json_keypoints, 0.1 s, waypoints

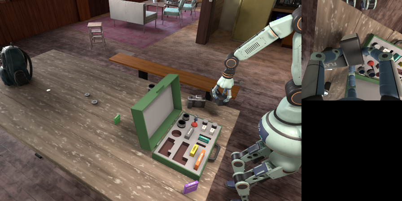R 332 -83 197, 0 0 -100, 47 88 0, 47, tips 0 -31 147, 29 17 146, -26 15 146. Base. Camera 614 979 921, 12 -79 -60, -99 -17 1
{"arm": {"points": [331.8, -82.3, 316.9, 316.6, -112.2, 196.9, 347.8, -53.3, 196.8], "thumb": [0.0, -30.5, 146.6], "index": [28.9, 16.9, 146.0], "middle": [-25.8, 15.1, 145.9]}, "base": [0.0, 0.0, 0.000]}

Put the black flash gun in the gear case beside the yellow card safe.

{"arm": {"points": [331.1, -81.6, 331.9, 320.2, -105.2, 211.9, 344.3, -59.4, 211.8], "thumb": [0.0, -10.0, 138.4], "index": [5.6, 0.8, 134.9], "middle": [-3.9, 0.9, 135.0]}, "base": [0.0, 0.1, 0.000]}
